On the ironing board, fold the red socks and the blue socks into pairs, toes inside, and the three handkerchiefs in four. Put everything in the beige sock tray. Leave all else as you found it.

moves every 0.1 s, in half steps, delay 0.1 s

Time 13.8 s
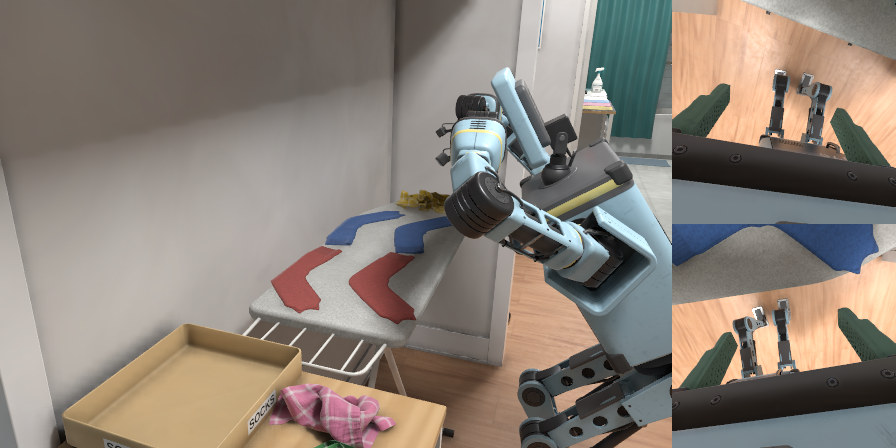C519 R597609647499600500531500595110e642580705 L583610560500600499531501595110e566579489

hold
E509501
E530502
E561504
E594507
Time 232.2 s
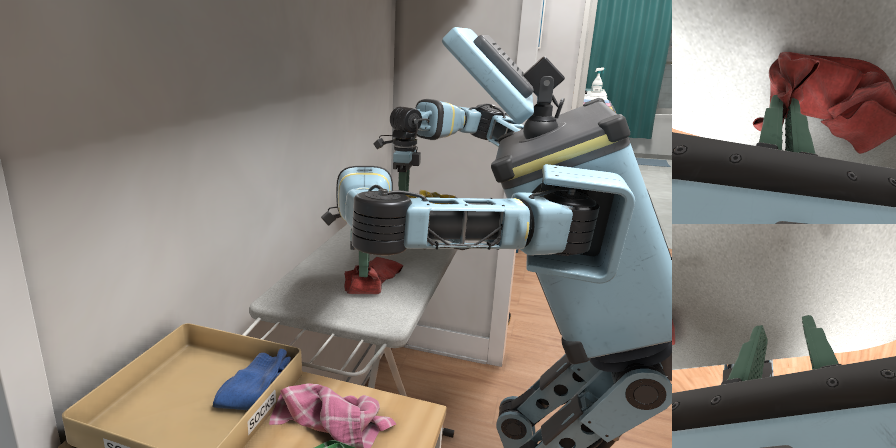C519 R551617644500600500531500595039e620570678 L517639546500600498521502598005e519579470

R508500523 L510486549475510506500
R505500515 L512492549473510509500e510478600
R503500508 L517500549473510509500e517482602
L518506547475510508500
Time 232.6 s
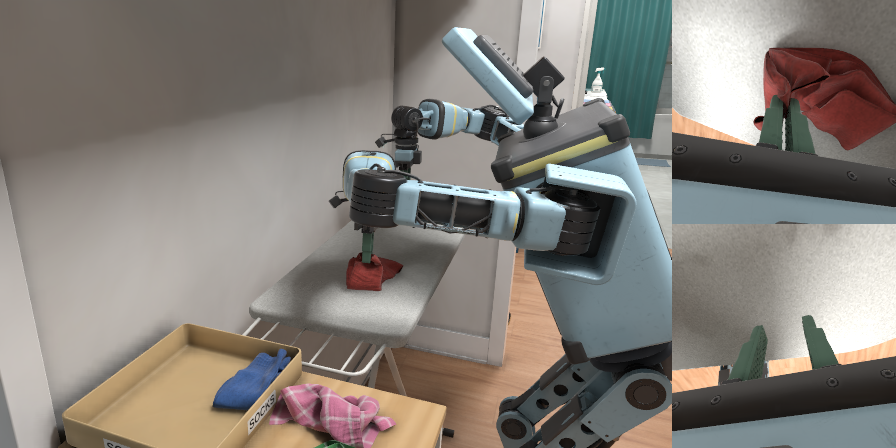C519 R552617649500600500530500595039e623571679 L519635556494598479527521594005e520574491

L517510543477510508500
L517514537479508507500e527500580
L515516533483508506500e530488570
L511516528487506506500e527490556
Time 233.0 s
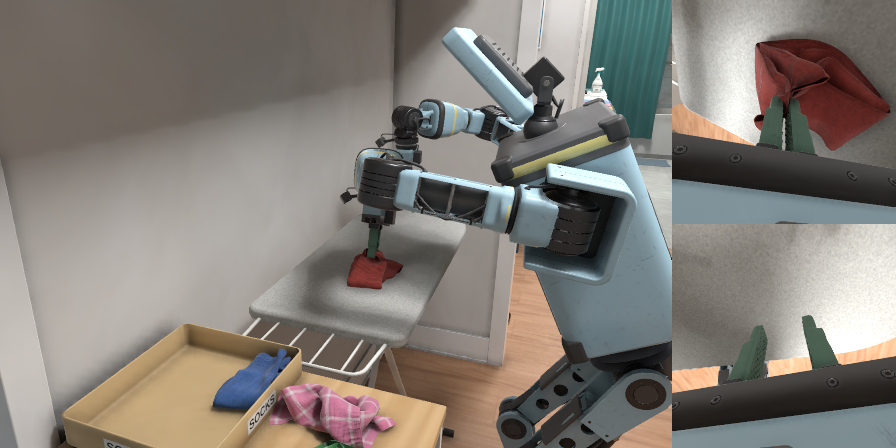C519 R552617650500600500531500595039e623571679 L523638566487592463532539586005e525573511

L508516523491504505500
L508520516492504503500
L504518513494504502500
L504516511496502501500
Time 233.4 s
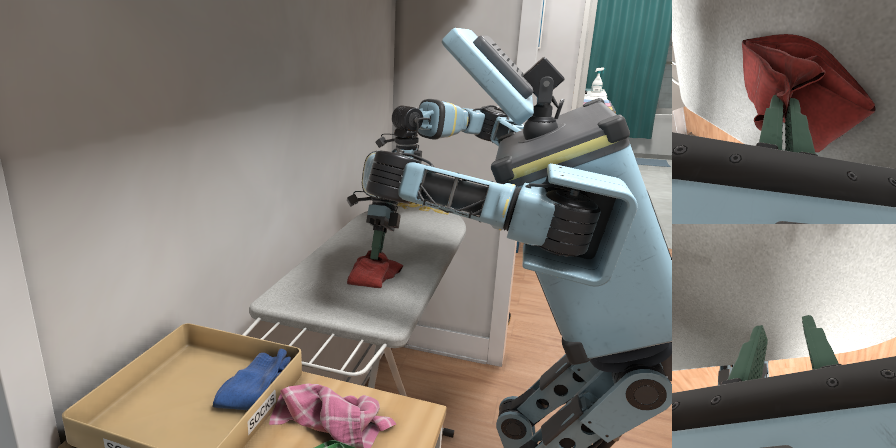C519 R552617649500600500531500595039e623571679 L525641571482588456534547581005e530574521

L503514509496500501500
L502510506
hold
hold
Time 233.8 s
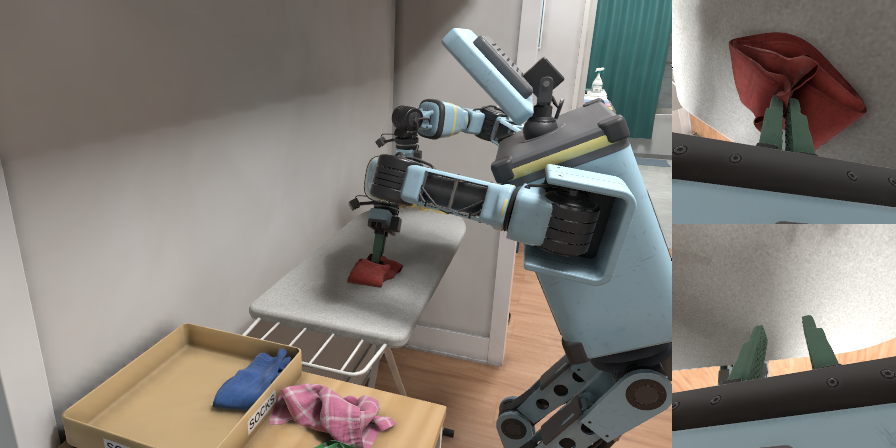C519 R552617649500600500531500595039e623571679 L526644573481587454534550580005e532576524

hold
hold
L504500505503502501500
L506500513506502500500
L507500515508500497500
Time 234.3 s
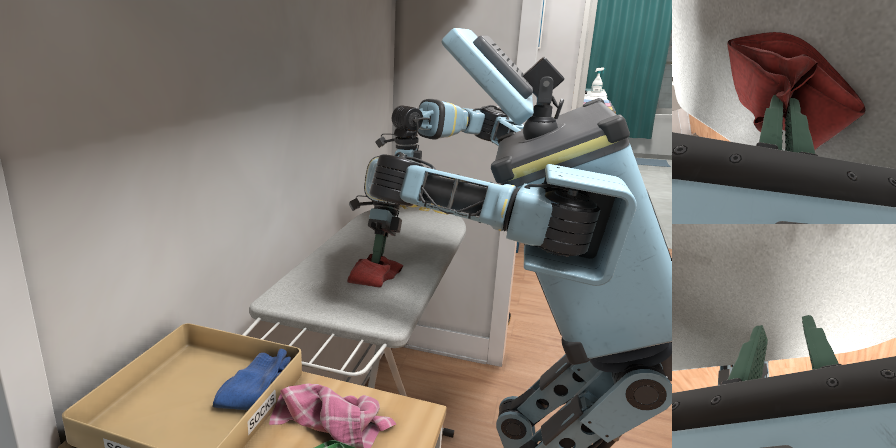C519 R552617649500600500531500595039e623571679 L526644573481587454534549580005e532576524

L504500513507500496519
L503500509509500495500
L503500508509500497500
L504500505511502496500
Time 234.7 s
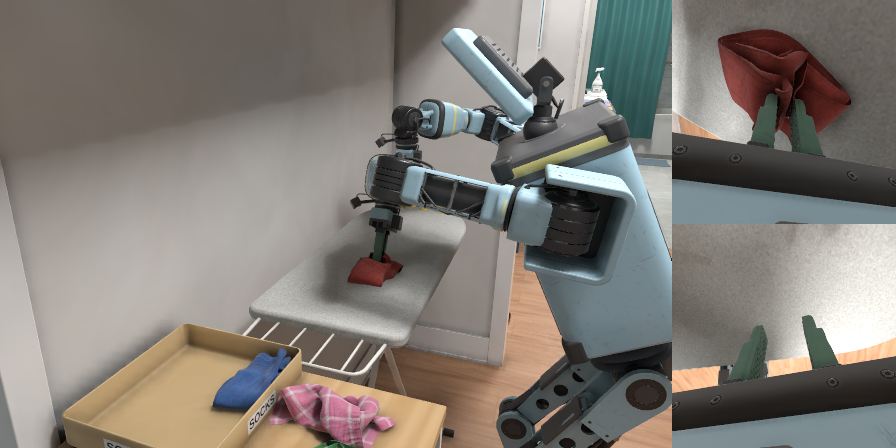C519 R552617650500600500531500595039e623571679 L527644577483590460535543583023e531576524

L504502507515504493500
L504502513520506491500
L507504521524506490500e487498473
L511504528525506487500
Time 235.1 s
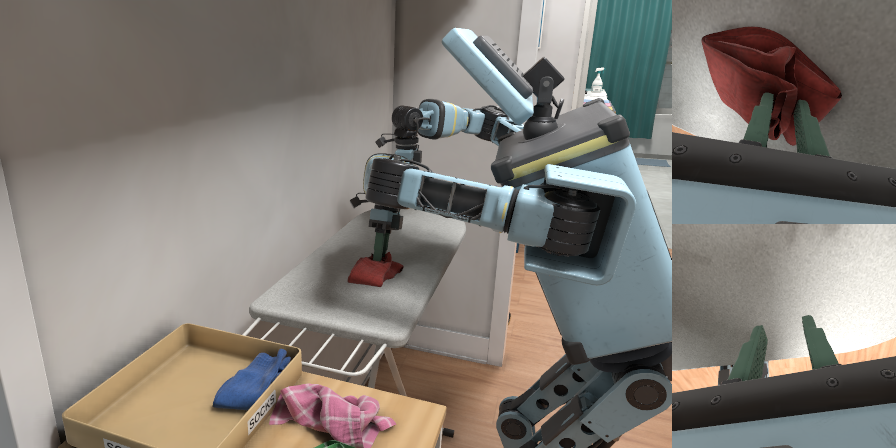C519 R552617649500600500531500595039e623571679 L528645578486594469539534586024e528577519

L515506531525508487500
L515508531523510488500
L513506532523510488500
L513504532523508488500
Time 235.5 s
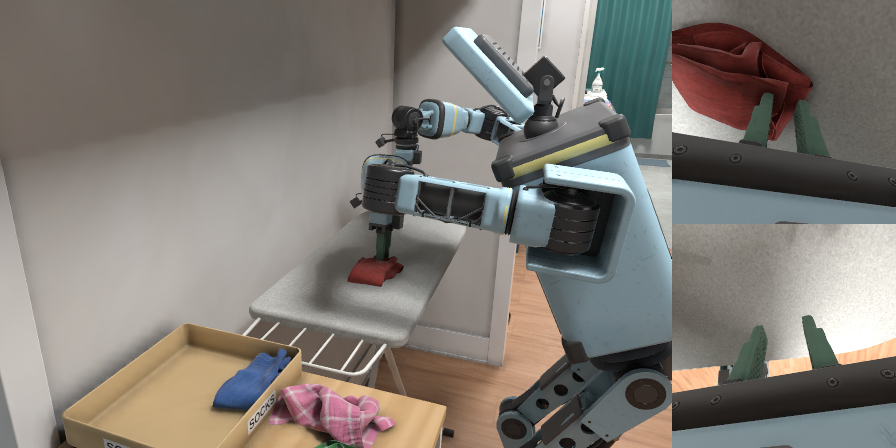C519 R552617649500600500531500595039e623571679 L531646585495599490547511588024e526579515

L512502530520508489500
L511490526510510492500
L509478520501510497520
L503464503495508504500
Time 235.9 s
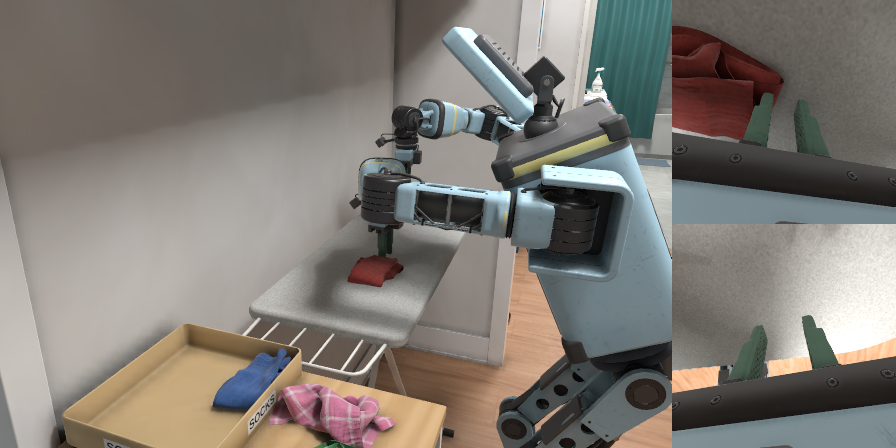C519 R552617649500600500531500595039e623571679 L534646591502600504553496585024e525582513

L494456483488508508531
L487462468481510513500
L483478461480508515500e506462504
L487496460480506515500e504470499
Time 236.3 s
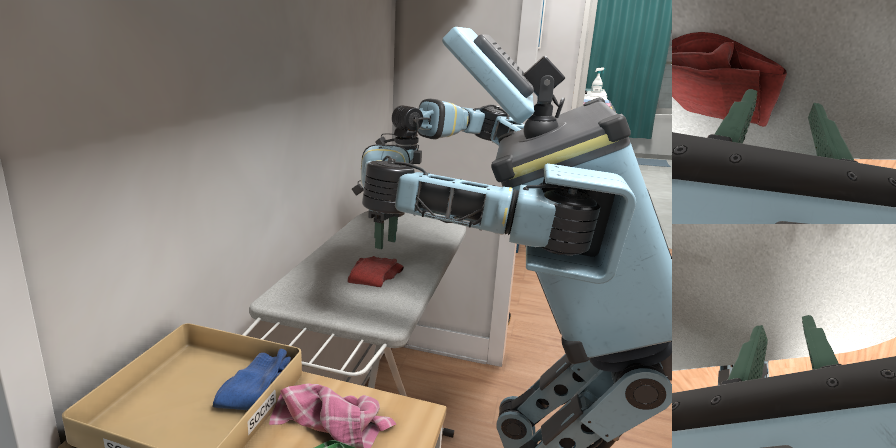C519 R552617649500600500531500595039e623571679 L533637589497600495559506581057e527576515

L492504463482506515500e503486501
L496504476
L497502492496500501500
hold
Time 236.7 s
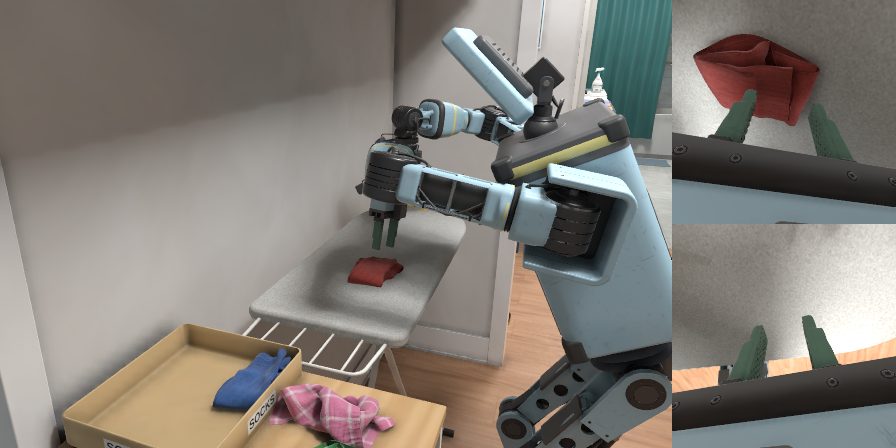C519 R552617649500600500531500595039e623571679 L531637582487598484561521577057e527572515

L501500502
hold
hold
L497510499500496500508
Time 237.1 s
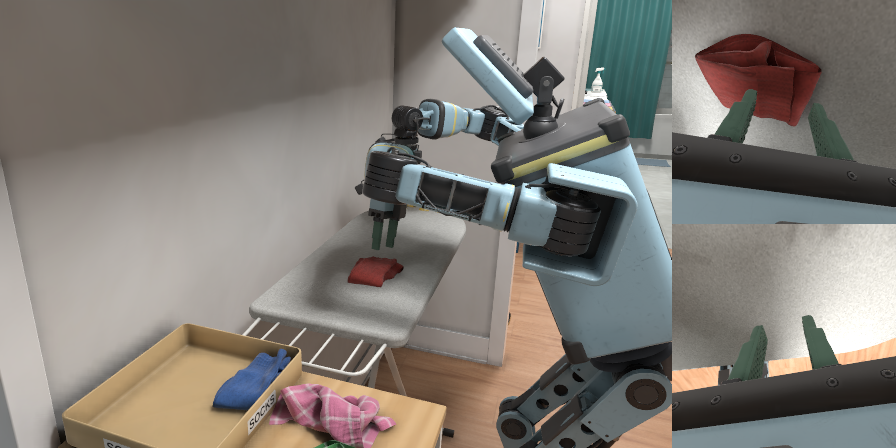C519 R552617650500600500531500595039e623571679 L531637582487598483560521577057e527572515

L495524497500492500517
L496538499500490500500
L496544499501490502500
L498540501
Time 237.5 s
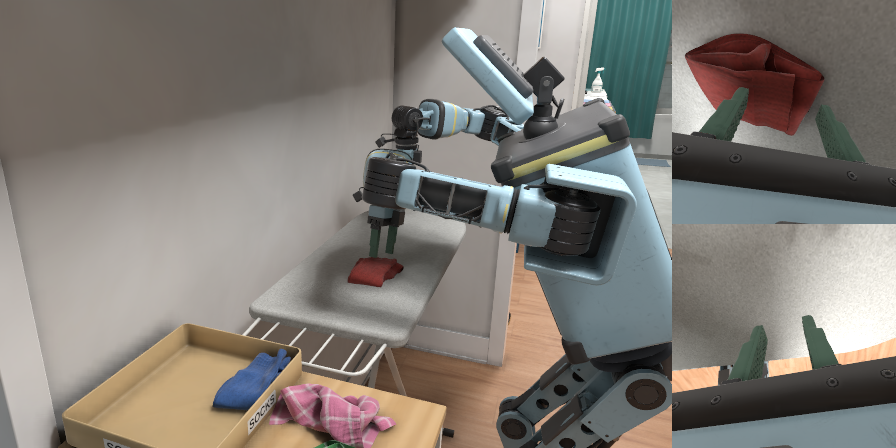C519 R552617649500600500531500595039e623571679 L530643581488598483556521580074e527575515

L499528503
L501514502
hold
L500500500
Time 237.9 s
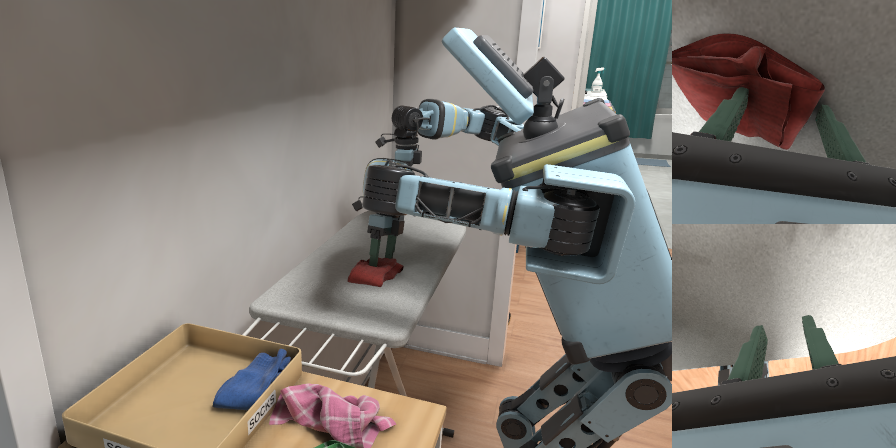C519 R552617649500600500531500595039e623571679 L530648582488598483554521581074e527579516

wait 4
L500502500
L500506500
L499506498
L497506499
L497506499
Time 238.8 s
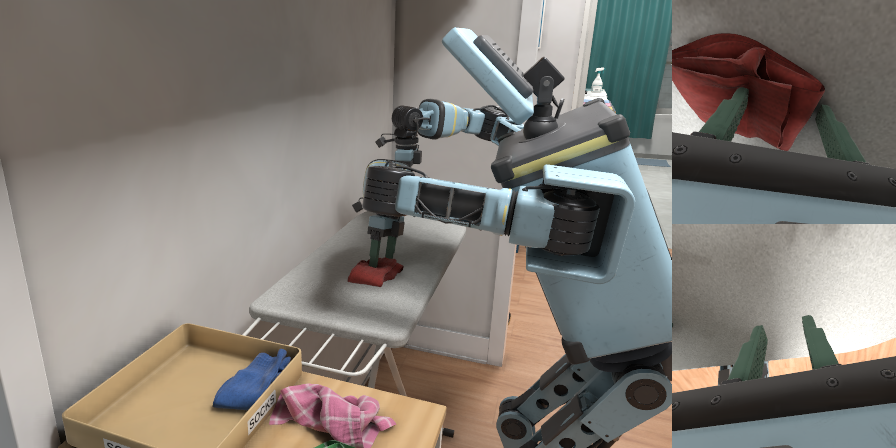C519 R552617649500600500531500595039e623571679 L530649581488598483555521581074e527579516

L500506500
L500506500
L500506500
hold
L499506498
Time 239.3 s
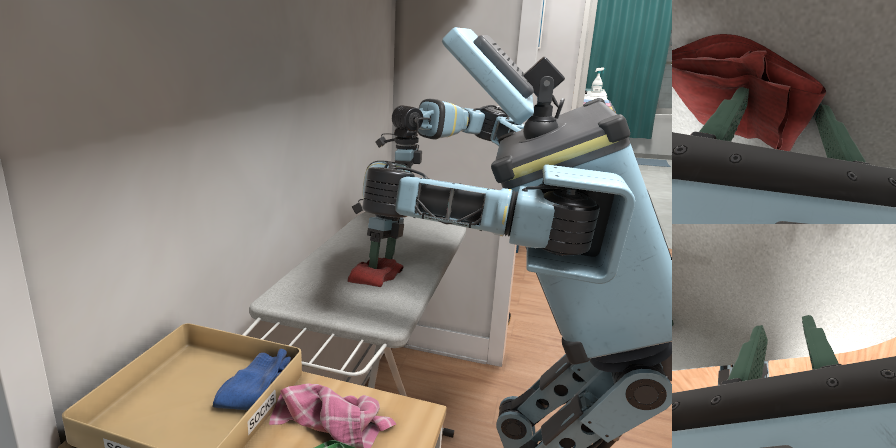C519 R552617649500600500531500595039e623571679 L530650581488598483555521581074e527580516

hold
hold
L499506498500500500500
hold
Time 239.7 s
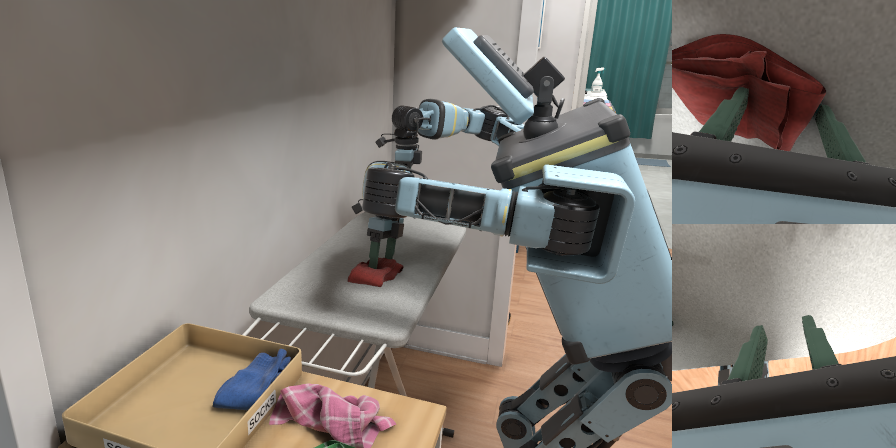C519 R552617649500600500531500595039e623571679 L530650581488598483555521581074e526580516

hold
L499504498498500501491
L497506497
L496506493498500501484
L493504492
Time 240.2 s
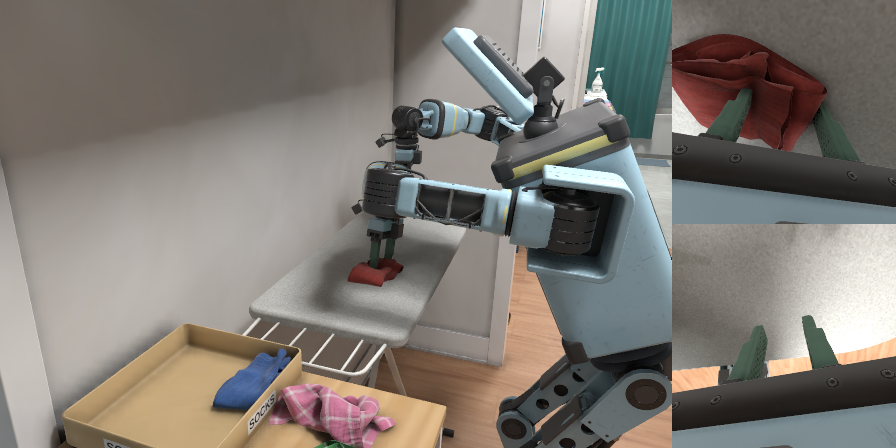C519 R552617649500600500531500595039e623571679 L529650581488598483555521581067e526580516

L495502491500500500490
L495504491
L496504493500500500493
L496504493
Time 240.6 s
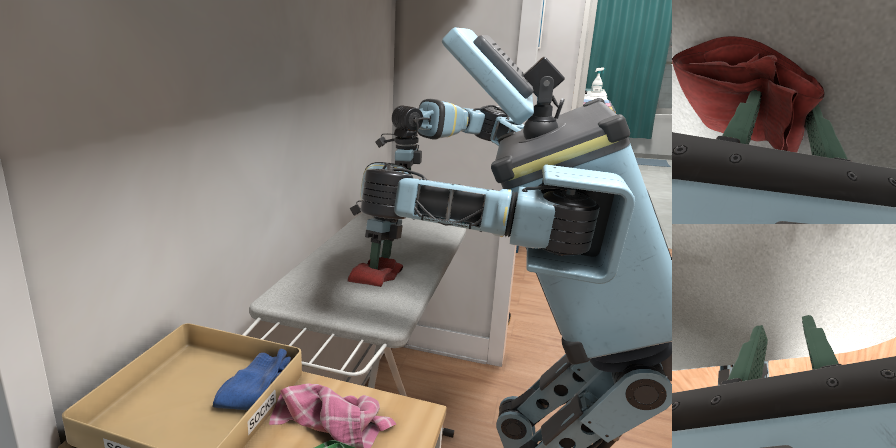C519 R552617649500600500531500595039e623571679 L528651579488598483554521581048e526580514

L496504493499500498490
L495504491
L496504493502500499492
L496504493
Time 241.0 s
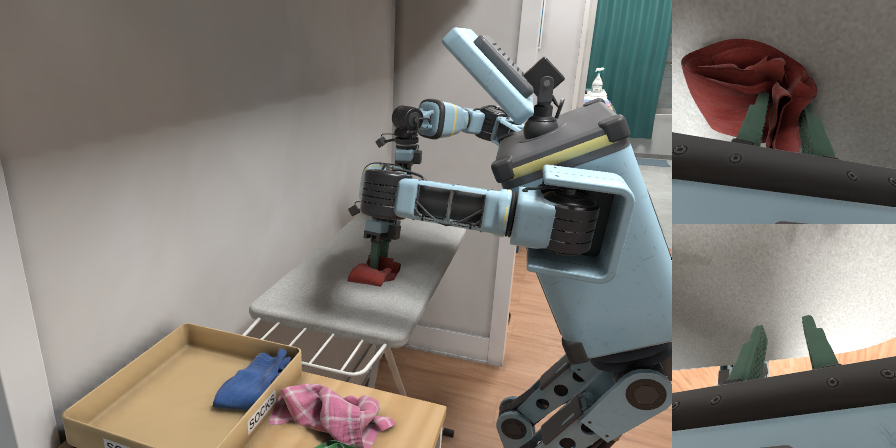C519 R552617649500600500531500595039e623571679 L527651578488598482554522581032e525580513

L496506493501500497490
L496506493499500498500
L496506493500502500491
L496504493
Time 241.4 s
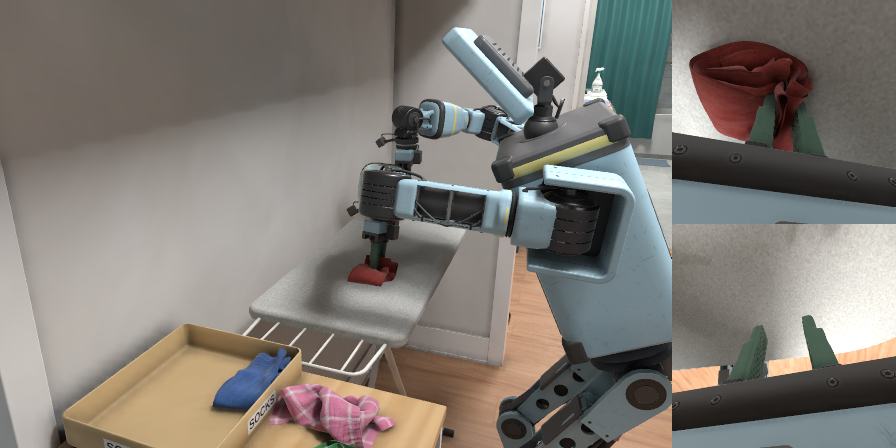C519 R552617649500600500531500595039e623571679 L526650576488598483554521581018e524580511

L495506491499500498493
L495506491499500498493
L495504491500500500494
L496504493500500500494
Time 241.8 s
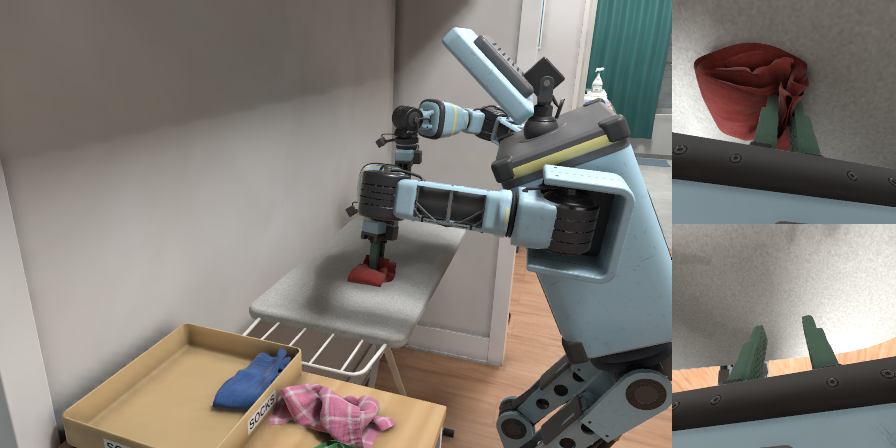C519 R553617650500600500531500595039e623571679 L525650575488598483555521581012e524580510

L498506494499500498494
hold
hold
L499492496500500500500
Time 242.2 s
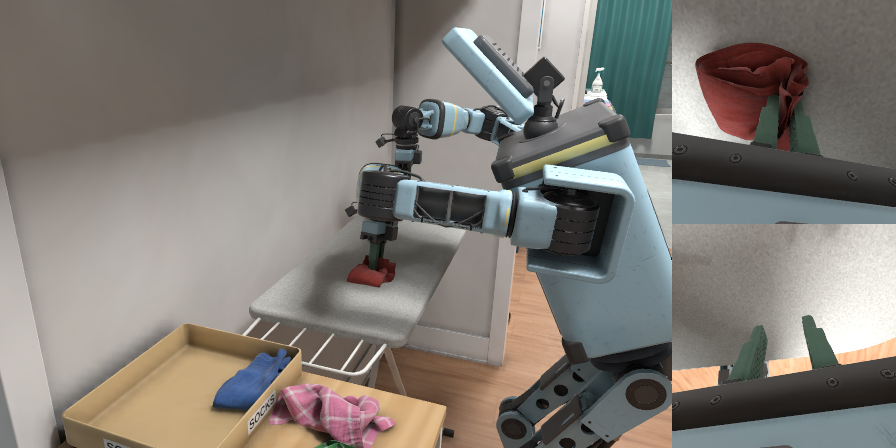C519 R552617650500600500531500595039e623571679 L525650575488598483555521581012e524580509

L496482493
L494478489501500497500
L495474491
L495470491
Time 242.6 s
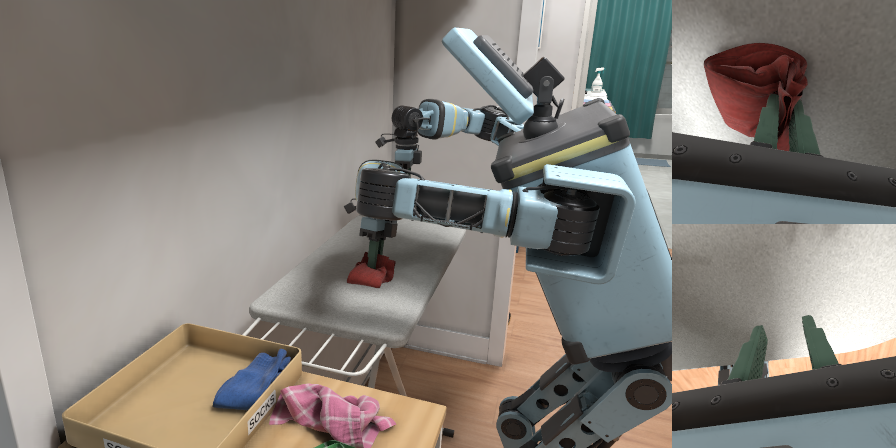C519 R552617649500600500531500595039e623571679 L524647574488598483555520581012e523578507

L495470491502500499500
L494468489503500497500
L491466486
L487464481
